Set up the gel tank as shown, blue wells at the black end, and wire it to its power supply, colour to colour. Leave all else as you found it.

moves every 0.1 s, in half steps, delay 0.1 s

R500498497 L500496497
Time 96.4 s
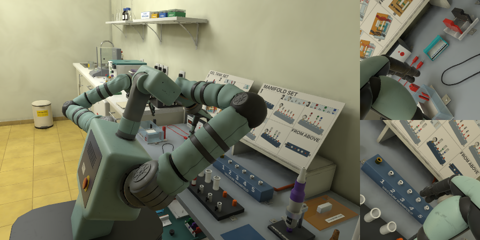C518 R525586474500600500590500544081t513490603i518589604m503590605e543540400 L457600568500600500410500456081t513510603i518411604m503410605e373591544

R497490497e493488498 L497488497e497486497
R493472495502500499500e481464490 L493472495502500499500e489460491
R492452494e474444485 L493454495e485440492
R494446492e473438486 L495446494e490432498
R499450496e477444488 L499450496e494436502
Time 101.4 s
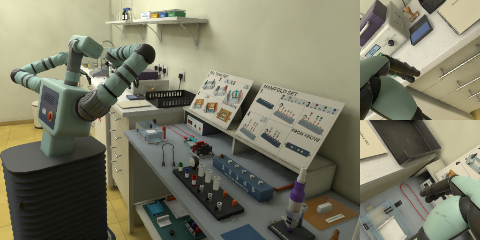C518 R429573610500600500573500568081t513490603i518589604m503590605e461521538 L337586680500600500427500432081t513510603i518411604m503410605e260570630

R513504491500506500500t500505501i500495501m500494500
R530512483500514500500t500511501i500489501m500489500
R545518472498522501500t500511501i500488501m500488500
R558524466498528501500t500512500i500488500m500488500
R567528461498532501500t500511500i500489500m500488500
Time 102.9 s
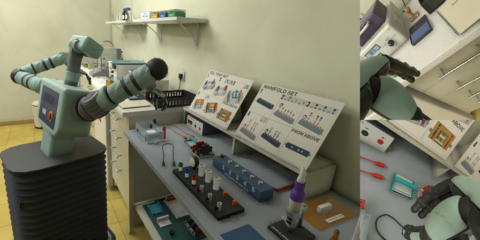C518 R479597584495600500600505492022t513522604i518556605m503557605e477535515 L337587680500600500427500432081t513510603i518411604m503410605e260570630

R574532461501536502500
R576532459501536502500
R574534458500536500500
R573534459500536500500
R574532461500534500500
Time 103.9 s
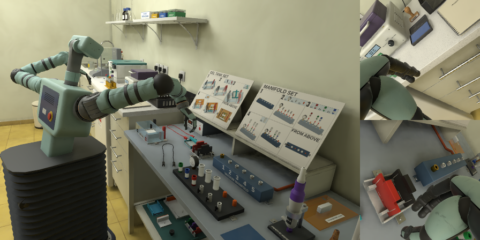C518 R521617562493600506572509431024t513521605i518558605m503557605e484549508 L337586680500600500427500432081t513510603i518411604m503410605e260570630

R571532460503534500500
R565532466503530500500
R555528472502526499500
R539522478502520499500
R525516486502512499500
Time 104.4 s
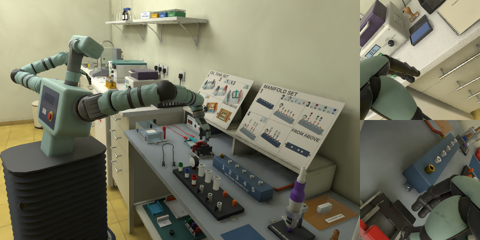C518 R537626553494599509550511414024t513521605i518558605m503557605e487556511 L337586680500600500427500432081t513510603i518411604m503410605e260570630

R512508492
hold
R499496498499500498500
hold
R497498500500500500500
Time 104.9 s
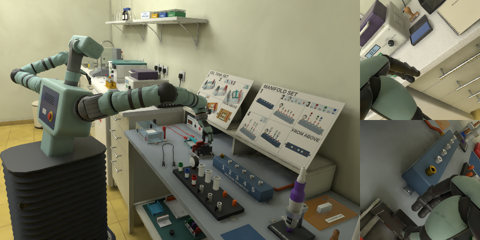C518 R539627552495599509548510413024t513521605i518558605m503557605e487557512 L337586680500600500427500432081t513510603i518411604m503410605e260570630

hold
hold
R497494497
hold
hold
hold
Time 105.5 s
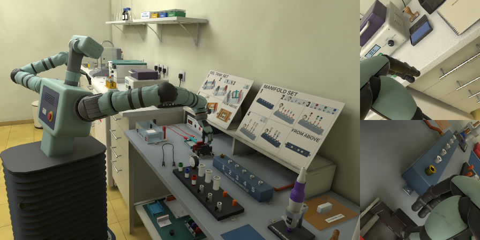C518 R539627552495599509548510413024t513521605i518558605m503557605e487557512 L337586680500600500427500432081t513510603i518411604m503410605e260570630

R499508498
R499518498500502500500
R500520497
R500518497
R499510498
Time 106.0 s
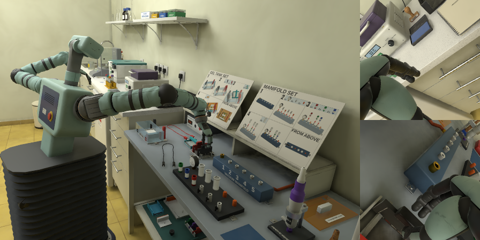C518 R539632552495599509548510413024t513521605i518558605m503557605e488559513 L337586680500600500427500432081t513510603i518411604m503410605e260570630

hold
hold
R499496498t501507500i500494500m500494500
Rt501508500i500490500m500492500
hold
Rt500504500m500496500
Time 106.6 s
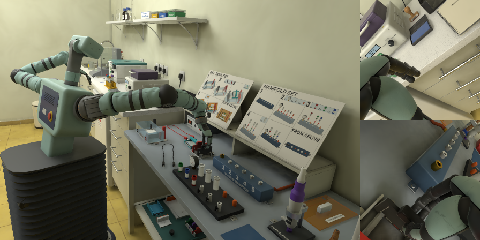C518 R539632552495599509548510413013t514526605i518552606m503552606e488560513 L337586680500600500427500432081t513510603i518411604m503410605e260570630

Rt500505499i500495499m500496499
Rt500508498i500493498m500495499
Rt500511497i500491497m500494498
Rt500514496i499490497
Rt500517495i499490497m500494497
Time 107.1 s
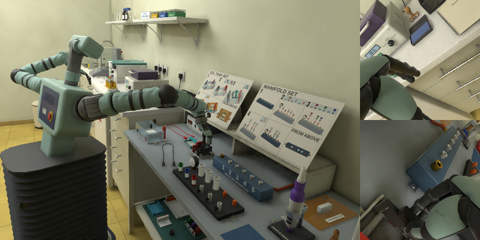C518 R539632552495599509548510413010t513526605i518548606m503549606e488560513 L337586680500600500427500432081t513510603i518411604m503410605e260570630

Rt501519493i498489496
hold
hold
R499486498
R497474500
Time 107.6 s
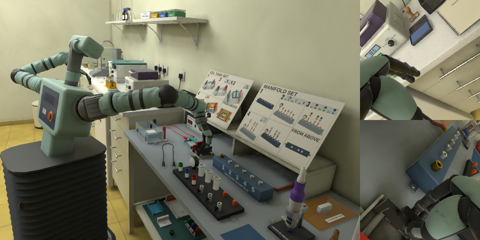C518 R539631552495599509548510413009t513527605i516549606m503549606e487559512 L337586680500600500427500432081t513510603i518411604m503410605e260570630

R493458504
R488442508
R476432515502500499500
R465426524
R452430536502500499500
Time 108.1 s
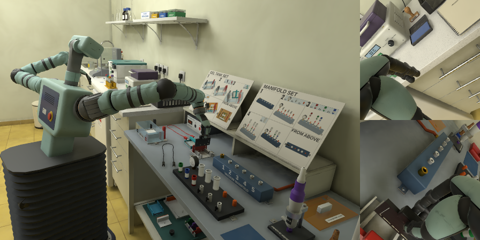C518 R534616556496599510548511413009t513528605i516549606m503549606e485551511 L337586680500600500427500432081t513510603i518411604m503410605e260570630

R438442548503500500500
R429456555503500500500
R423466560503500497500
R418474564503500497500
R418478564504500499500
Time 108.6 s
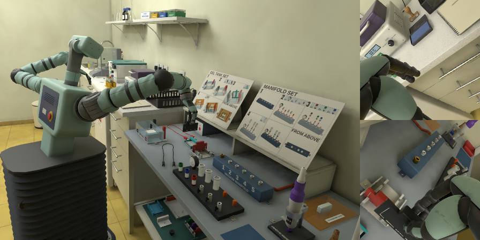C518 R517605570498599512548512413009t513528605i516549606m503549606e483545515 L337586680500600500427500432081t513510603i518411604m503410605e260570630

R418480564504498499500
R415480564
R415480564503500500500
R418482564504500499500
R418486564504500499500
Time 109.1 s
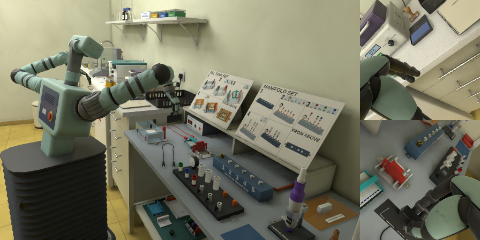C518 R495600589500599515549513414009t513528605i516549606m503549606e479540529 L337587680500600500427500432081t513510603i518411604m503410605e260570630

R417490563504498499500
R418500562504498499500
R421510562504500499500
R421520562504500499500
R421526559506500498500
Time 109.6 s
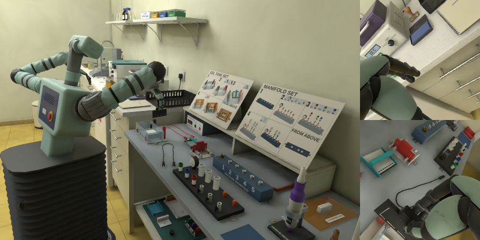C518 R472601607502598518550515415009t513528605i516549606m503549606e473540547 L337587680500600500427500432081t513510603i518411604m503410605e260570630

R425532556
R428536554504498499500e467540570
R440536546504498499500
R453534535
R471528522503500500500
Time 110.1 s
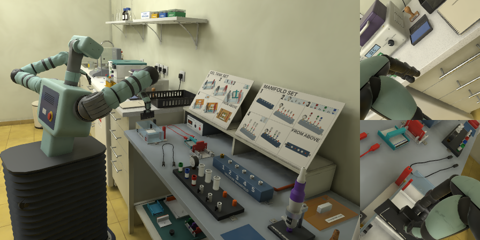C518 R452612624504598521551516415009t513528605i516549606m503549606e462549568 L337587680500600500427500432081t513510603i518411604m503410605e260570630

R485520510
R493508501
hold
R500498497
R500498497502500499500
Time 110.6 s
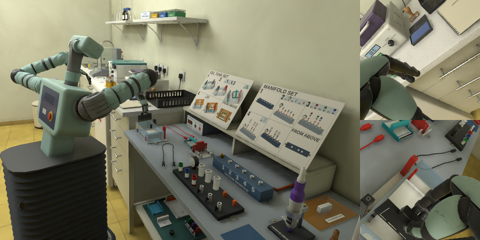C518 R450615625504598522551517415009t513528605i516549606m503549606e461552570 L337587680500600500427500432081t513510603i518411604m503410605e260570630

hold
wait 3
R502496496
hold
hold
hold
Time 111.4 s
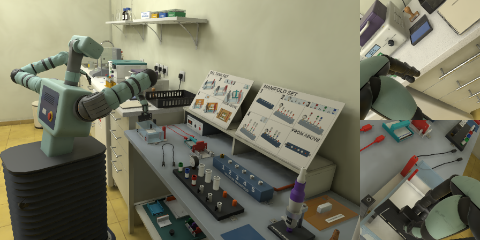C518 R450615625505597522551517416009t513528605i516549606m503549606e461552570 L337587680500600500427500432081t513510603i518411604m503410605e260570630

R499500498493500495500
R499504498487500490500
R500506500487500490500
R497506500492500494500
R495506497497500497500
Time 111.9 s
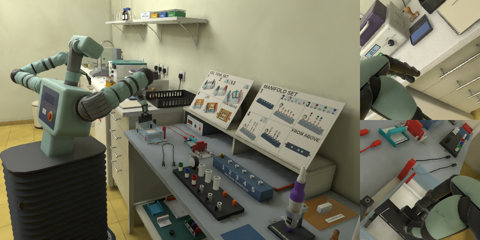C518 R450616626510599514552507415009t513528605i516549606m503549606e457551573 L337587680500600500427500432081t513510603i518411604m503410605e260570630

R494504492499500498500
R496502493498500501500
R499500496498500504500
R500500497498500504500
R502502499497500505500
